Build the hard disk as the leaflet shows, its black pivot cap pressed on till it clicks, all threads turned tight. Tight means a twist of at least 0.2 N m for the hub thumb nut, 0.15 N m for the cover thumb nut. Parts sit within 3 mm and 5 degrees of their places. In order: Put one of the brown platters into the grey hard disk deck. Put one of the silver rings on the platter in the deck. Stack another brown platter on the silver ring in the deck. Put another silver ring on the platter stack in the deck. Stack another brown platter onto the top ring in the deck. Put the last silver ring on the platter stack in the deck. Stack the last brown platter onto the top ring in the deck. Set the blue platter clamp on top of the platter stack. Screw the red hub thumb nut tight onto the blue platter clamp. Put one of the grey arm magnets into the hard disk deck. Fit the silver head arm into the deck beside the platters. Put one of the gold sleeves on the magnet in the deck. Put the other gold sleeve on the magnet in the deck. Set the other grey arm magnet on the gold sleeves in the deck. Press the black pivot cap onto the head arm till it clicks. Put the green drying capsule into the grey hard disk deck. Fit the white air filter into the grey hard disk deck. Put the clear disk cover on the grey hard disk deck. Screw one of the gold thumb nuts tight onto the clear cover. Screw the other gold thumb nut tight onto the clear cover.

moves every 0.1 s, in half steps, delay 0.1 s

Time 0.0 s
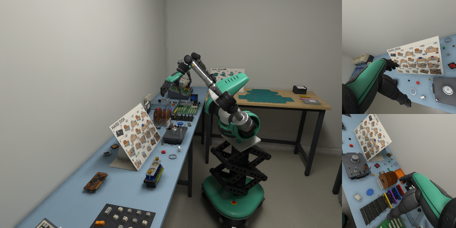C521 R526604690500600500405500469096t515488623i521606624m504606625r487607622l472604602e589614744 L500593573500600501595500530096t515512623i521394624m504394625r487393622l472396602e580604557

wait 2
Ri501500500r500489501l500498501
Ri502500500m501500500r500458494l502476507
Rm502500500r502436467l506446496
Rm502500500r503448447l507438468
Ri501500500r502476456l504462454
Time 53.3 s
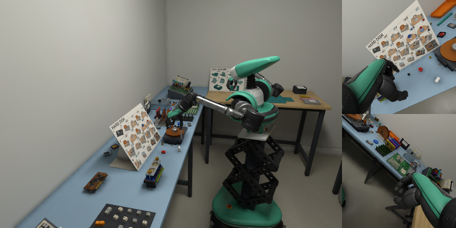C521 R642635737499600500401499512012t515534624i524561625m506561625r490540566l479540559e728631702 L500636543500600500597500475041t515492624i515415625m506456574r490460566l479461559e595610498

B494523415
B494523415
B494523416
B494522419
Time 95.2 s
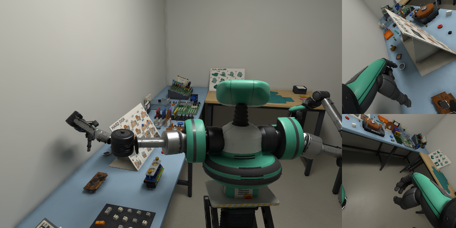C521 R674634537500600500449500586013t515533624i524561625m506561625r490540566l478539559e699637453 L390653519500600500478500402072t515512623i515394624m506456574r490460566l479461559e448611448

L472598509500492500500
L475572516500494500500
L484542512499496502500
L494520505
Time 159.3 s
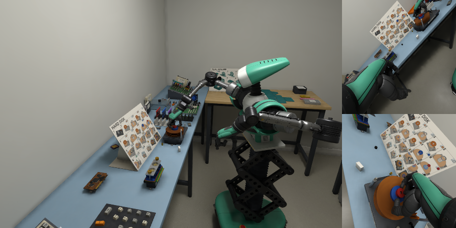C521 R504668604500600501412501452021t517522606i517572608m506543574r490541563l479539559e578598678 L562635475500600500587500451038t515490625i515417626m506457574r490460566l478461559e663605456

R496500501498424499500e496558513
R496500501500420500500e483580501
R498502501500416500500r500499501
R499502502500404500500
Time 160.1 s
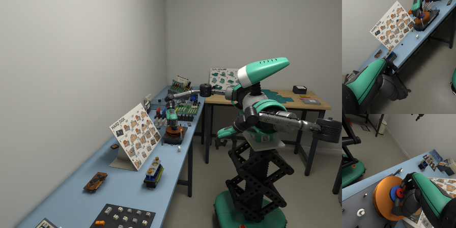C521 R503668604500600500529500404021t517522606i517572608m506543574r490540566l479539560e567618669 L562635475500600500587500451038t515490625i515417626m506457574r490460566l478461559e663605456

R501500498502394499500
R501498498502432499500
hold
R501498504504496501500
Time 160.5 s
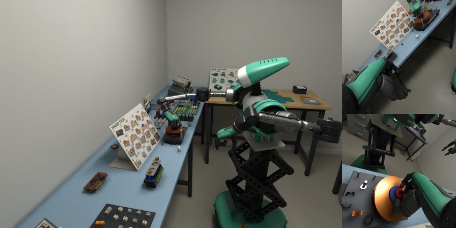C521 R504668603501600498578498438021t517522606i517572608m506543574r490540566l479539560e558619646 L562635475500600500587499451038t515490625i515417626m506457574r490460566l478461559e663604456

hold
hold
hold
hold
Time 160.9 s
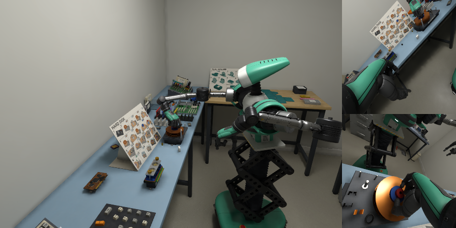C521 R504668604500600500579500438021t517522606i517572608m506543574r490540566l479539560e558619645 L562635475500600500587499451038t515490625i515417626m506457574r490460566l478461559e663604456

Rt500505500i500495500
R500500500
hold
Ri500495500
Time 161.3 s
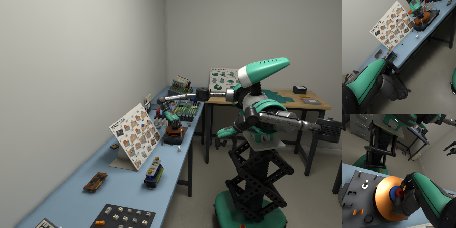C521 R504668603500600500579500438015t517526606i517568608m506543574r490540566l479539560e558619645 L562635475500600500587500451038t515490625i515417626m506457574r490460566l478461559e663604456

Rt500497500i501495500
Rt500497500i500499500
Rt500501499i500499499m500500499
Rt500505498i500496497m500500497r500500497l500500497
Rt500507498i501494497l501500497
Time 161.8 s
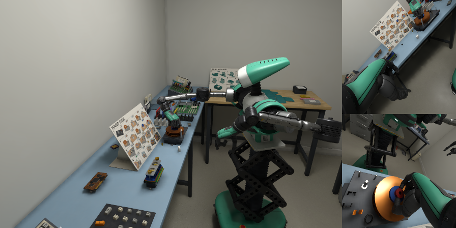C521 R504668603500600500579500438015t517524606i517565608m506543574r490540566l479539560e558619645 L562635475500600500587500451038t515490625i515417626m506457574r490460566l478461559e663604456

Rm500500497r500500497
R499500502499524502500t501506499i501493498m500500497r500500497l501501498e506494535
R499500502499568502500m500500497r500500497l500500498
R499500504500602500500m500500497l500500498e540496620
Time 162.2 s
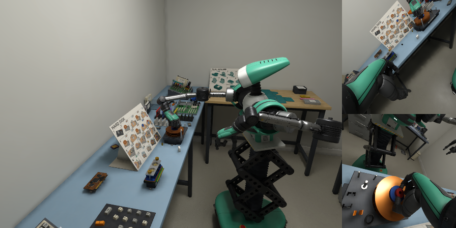C521 R504668603500600500575500433012t517527606i518565607m506543570r490540562l479540556e559618648 L562635475500600500587500451038t515490625i515417626m506457574r490460566l478461559e663604456

R499500504498614499500i501492497m500500497r500500497l500500498
R499500504498616499500
R501500502498614501500m500500497r500501497l500501498e561476591
R501498502498608501500e552456565
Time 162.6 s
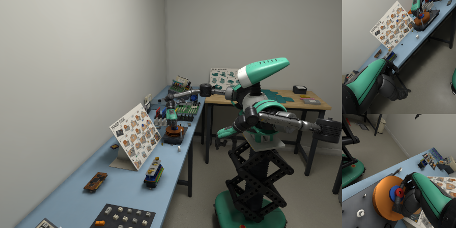C521 R503668604500600501506501400012t517528606i517565608m506543566r491540559l479540554e569617671 L562635475500600500587500451038t515490625i515417626m506457574r490460566l478461559e663605456

R502498501498596501500
R502498501498588499500m500501498r499501499l500501498
R502498499498584499500e518452509
R504500499500582500500
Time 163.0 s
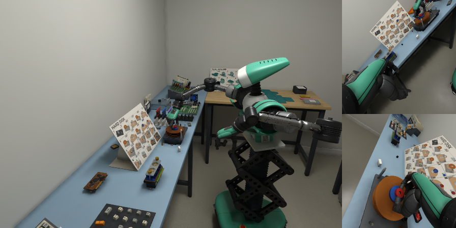C521 R503668604500600500438501422012t517528607i517565608m507544564r490541557l479541552e577609681 L562635475500600500587500451038t515490625i515417626m506457574r490460566l478461559e663605456

R504500499500582500500r500502499e496486493 Le498500499
R502500499500592500500e482508482
R502500499502604501500
R502498499502610501500e455486439
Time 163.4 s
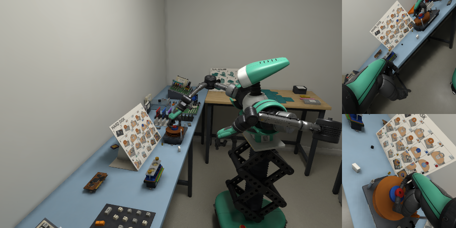C521 R504668605501600500404501473012t517528606i517565608m506544563r490543556l478542551e577605680 L562635475500600500587499451038t515490625i515417626m506457574r490460566l478461559e663605455

R503498497502612501500
R503498497502614501500e448492412
R501500496502614501500e450490398
R501500498502614501500
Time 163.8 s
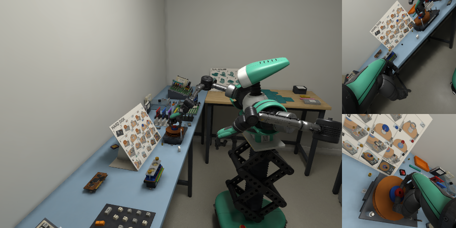C521 R504668605500600499415501552012t517528607i517565608m506544563r490543556l478542551e567603665 L562635475500600500587499451038t515490625i515417626m506457574r490460566l478461559e663605455

R501500498502614499500e466506403
R501500498502616499500e475498399
R499500498502616501500e482506405
R499500498500614500500
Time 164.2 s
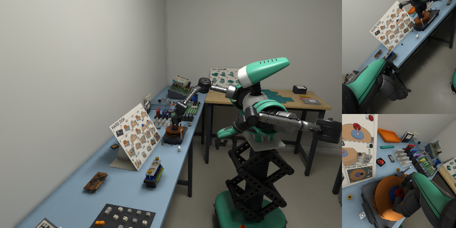C521 R504668604500600500481500598012t517528607i517565608m506544563r490543556l478542551e560602645 L562635475500600500587500451038t515490625i515417626m506457574r490460566l478461559e663605455

R501500498501608498500e488532426
R501500498501572498500
R500500500500530500500
R500498500500506500500
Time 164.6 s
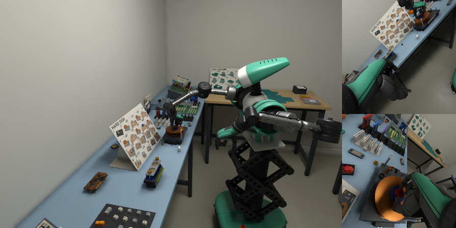C521 R504668604500600500551500586012t517528606i517565608m506544563r490543556l478542551e558607631 L562635475500600500587499451038t515490625i515417626m506457574r490460566l478461559e663605455

hold
hold
hold
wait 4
Rt500503498i501496498
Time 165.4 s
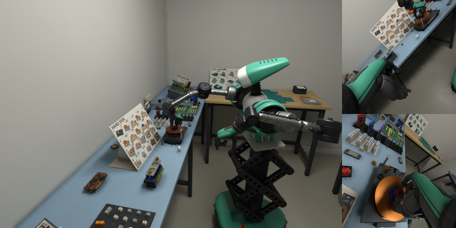C521 R504668604500600500553500585012t517528607i517565608m506544563r490543556l478542551e557608630 L562635475500600500587500451038t515490625i515417626m506457574r490460566l478461559e663605455

R498498499500492500500t500501500i500499500
R498498501500452500500t500499500i500501500e505476524
R499498502500412500500t500498500i500501500
R501498502500392500500t500497500i500501499e515450563
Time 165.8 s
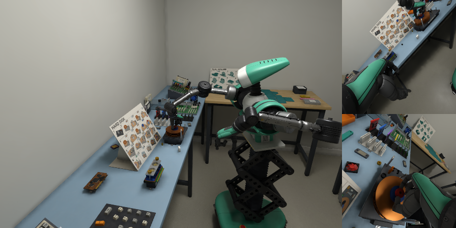C521 R504668604500600500531500595014t517527607i517567609m506544563r490543556l478542551e558606632 L562635475500600500587500451038t515490625i515417626m506457574r490460566l478461559e663605455

R502500501500388500500t500497500i500502499
R501500502498388499500t499496500i499505499m500499504r500499502l500499501e525462578
R502500501498388499500m500499507r500498506l500498505
R500498500500388500500t500498500i500503500m500498507r500499504l500499504e537480590
